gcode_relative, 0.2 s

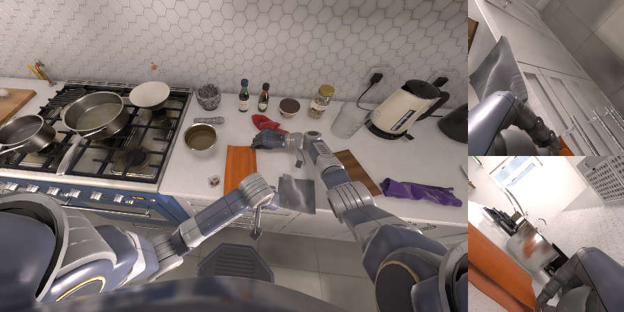R 564 -35 460, 15 67 -73, -7 74 67, 0, tips 14 42 123, 17 52 124, 6 44 64, -10 43 57, -22 41 52. L 315 -58 454, 24 38 -89, -8 92 37, 0, tips 15 -41 125, 24 -49 125, 8 -50 126, -10 -42 57, -22 -41 51. Base. Head 6 57. Camera 103 6 1095, 54 5 -84, 10 -100 0

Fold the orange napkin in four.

T1 M100 (thumb) -1.2 -12.3 3.3
T1 M100 (index) -2.3 12.1 3.3
T1 M100 (middle) 0.0 -1.0 5.7
T1 M100 (ring) 0.1 -1.4 4.1
T1 M100 (little) -1.0 -0.5 3.9
T2 G91 G1 X0.0 Y0.4 Z-0.5 A0.0 B0.0 C0.0 S2.3
T2 M100 (thumb) -0.9 16.1 3.9
T2 M100 (index) 1.2 -11.8 2.0
T2 M100 (middle) 1.0 -11.4 2.7
T2 M100 (ring) 0.0 1.0 5.0
T2 M100 (little) -0.8 0.5 3.4
